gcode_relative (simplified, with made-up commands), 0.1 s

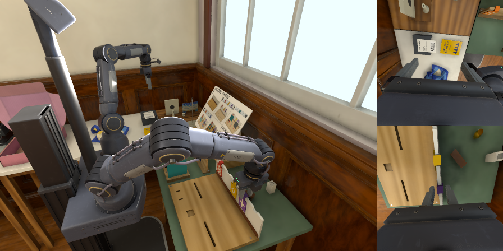R 541 -322 116, -1 15 -99, 100 0 -1, 28. L 312 559 323, 0 0 -100, 0 -100 0, 110. Base. Camera 190 -758 719, 25 83 -49, 95 -31 -3

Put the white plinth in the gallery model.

T1 G91 G1 X4.4 Y1.9 Z10.3 A0.3 B0.3 C-1.5 S46.1
